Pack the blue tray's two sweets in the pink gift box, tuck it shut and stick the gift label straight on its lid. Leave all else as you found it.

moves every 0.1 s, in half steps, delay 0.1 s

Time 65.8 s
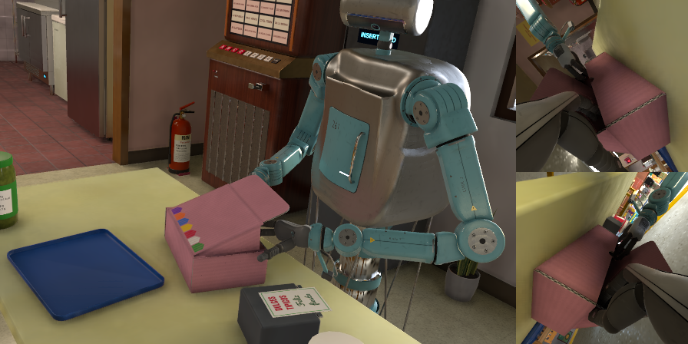C520 R487642574409519464535490407000t516532624i521544623m504547624e551620679 L510643518410520461541510409095t515510624i521399626m504400626e631617500

L533494511i500501500
L548490509502498499500t500499500
L552486487503494495500t500499500
L549484449506490489500
L538480425507488483500
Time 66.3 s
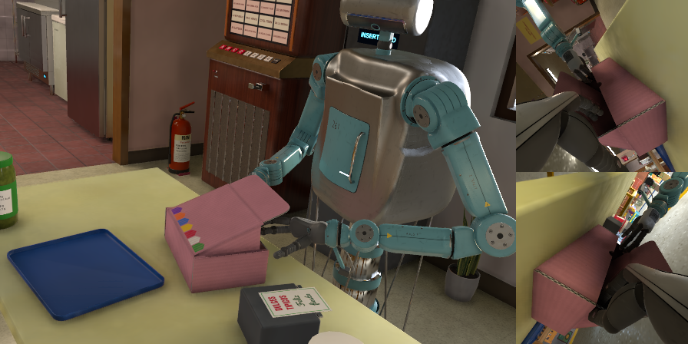C520 R487642574409519464535490407000t516532624i521544623m504547624e551620679 L520640518412523459544510411092t515507624i521400626m504400626e640614502

L525474422508484479500
Ri499491496 L506464437512480477500
L489454457512478474500
L475448471513476473500
L472448477513476470500
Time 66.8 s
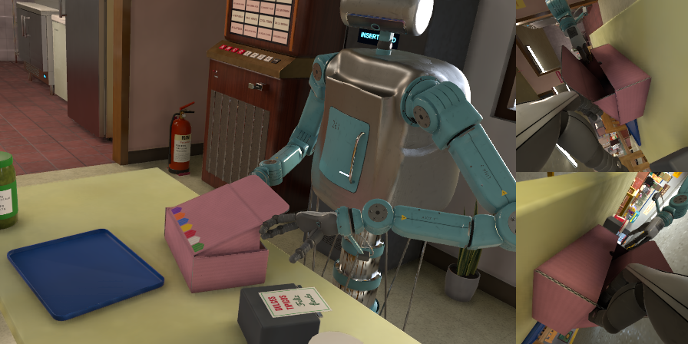C520 R487643575409520464535490407000t515532624i519544623m504547624e551620679 L524632501426544449559507420092t515507624i521400626m504399626e642602487

Ri501492497 L467456481513476470500
L460468490513476470500
L450482501513476470500
Rt502514496i496490495 L443492507512476471500
L437498513512476471500
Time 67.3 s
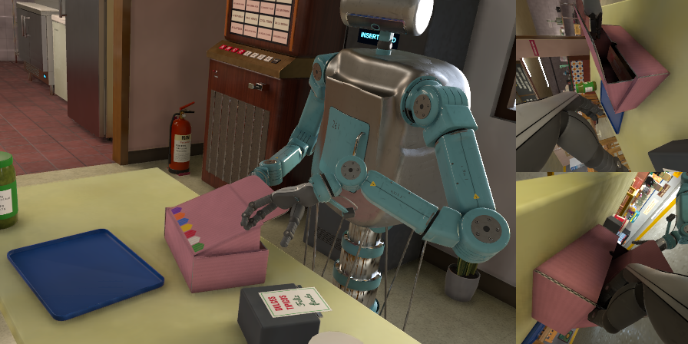C520 R487642574409520464535490407000t516531624i524543623m504547624e551620679 L514624498453567443576497435092t515507624i521400626m504399626e619605479

L435500514513476470500
L435502514513476470500
L437502516515476471500
L437502516515476471500
L437502513513478470500
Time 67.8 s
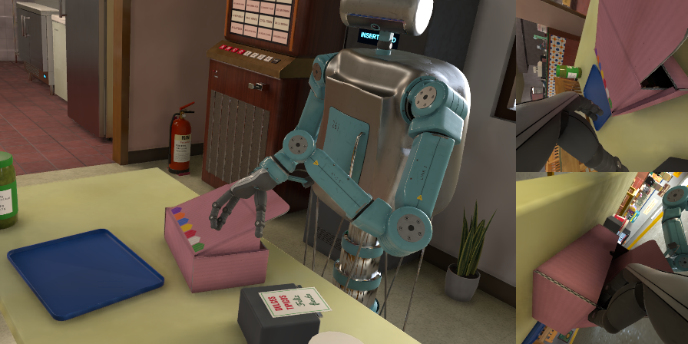C520 R487643574409520464535490407000t516531624i522543623m504547624e551620679 L499625502486582445586482452092t515507624i521400626m504399626e585611488

L437502513512478471500
L437504513513476473500
L435504514513476473500
L435506514513478473500e415442537
L443514523512482477500e429440528
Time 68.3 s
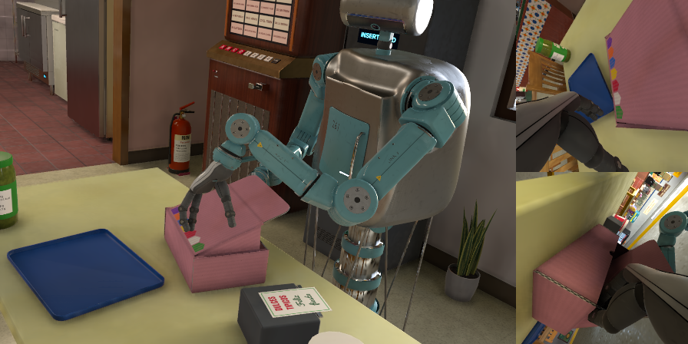C520 R487643574409520464535490407000t516531624i522543623m504547624e551620679 L483626506520587456587463467092t515507624i521400626m504399626e559603500

L455526537508486485500e449452526
L466540549503492492500e466476535
L474550555
L485552550
L496548535
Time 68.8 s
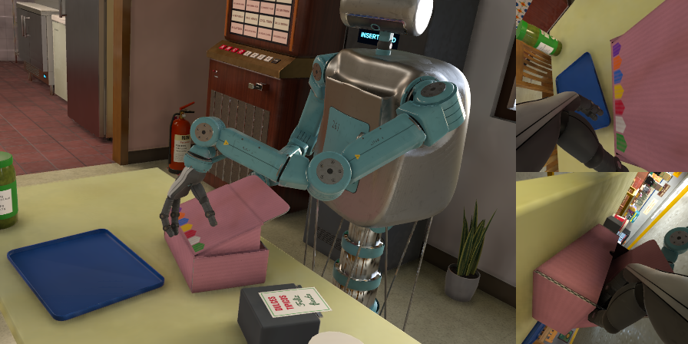C520 R487643575409520464535490407000t516531624i522543623m504547624e551620679 L474635518533586462585455473092t515507624i521400626m504399626e545593509

L503538519
L507524508
L507512505
hold
hold
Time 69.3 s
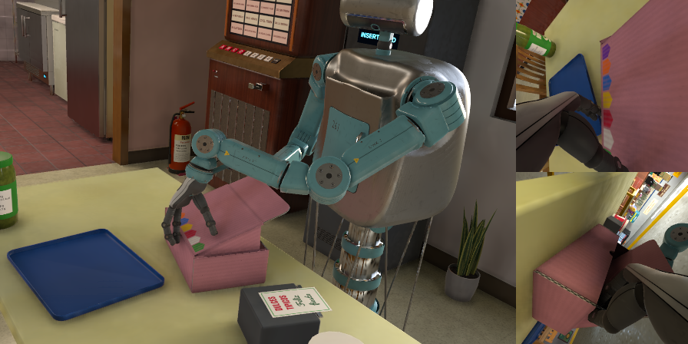C520 R487643575409520464535490407000t516531624i522543623m504547624e551620679 L475642522533587462585456473092t515507624i521400626m504399626e547596512

hold
Rt502507498i498495497m500498498
Rt501500500i500501500m500499500
Rt500499500m500501500
Rt500498500i500501501m500502500
Rt500498500i500501501m500502500
Rt500497500i501502501m500503500
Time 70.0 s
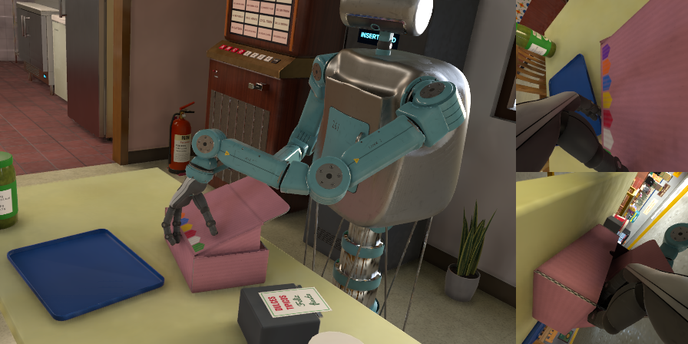C520 R487643575409520464535490407003t515529624i523545624m504548624e551620679 L475642522533587462585456473092t515507624i521400626m504399626e547596512

Ri500509501m500510501
Rt500501500i500513501m500510501
Rt500503500i499512501m500508501
Rt500504500
R504498502t500505500i499503500
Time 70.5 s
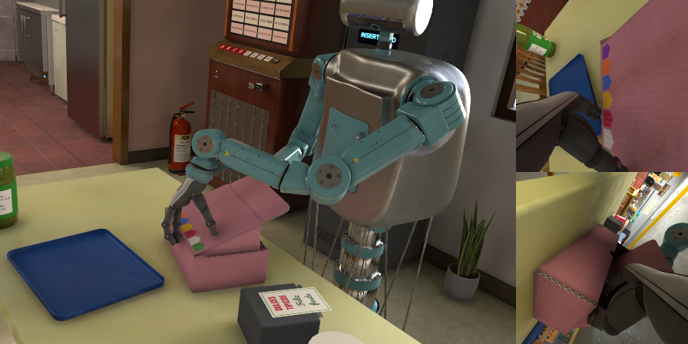C520 R487643575409520464535490407015t515528624i523557625m504559625e551620679 L475642522533587462585456473092t515507624i521400626m504399626e547596512

R515496505i499501500
R527494513t500504500
R539490524502500499500
R531484539503500495500t500503500
R509480556506498489500t500501500
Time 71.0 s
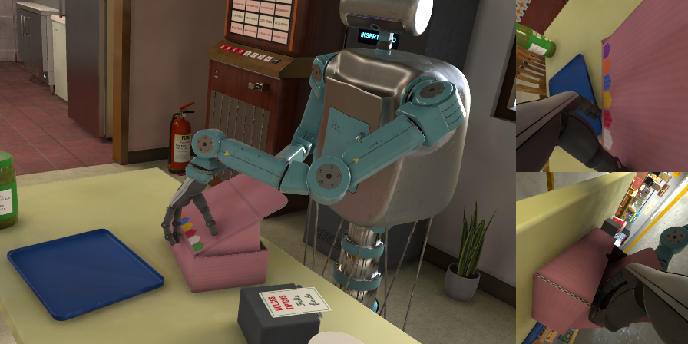C520 R493641578409521464535490407012t515533624i521560626m504560625e554616685 L475642521533587462585456473092t515507624i521400626m504399626e547596512

R485472556510498481500 L500502500
R474466544512496474500t500499500
R470464526515498468500
R472460511516498467500
R473458502518498466500
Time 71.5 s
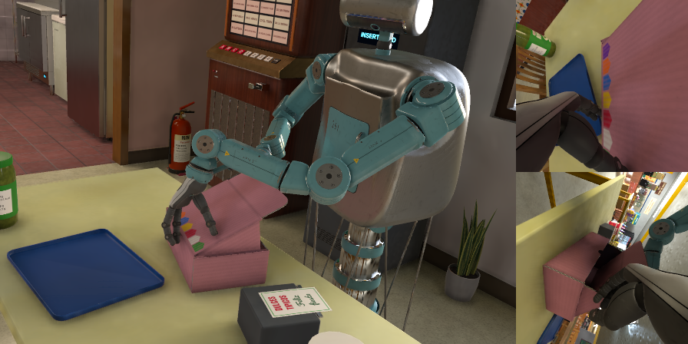C520 R489634589415540465535492407012t515533624i521560626m504560625e532599697 L475642522533587462585456473092t515507624i521400626m504399626e547597512

R476458500518496463500
R475458498518496463500
R473456497517496464500
R475456495517498464500
R479458492517498464500
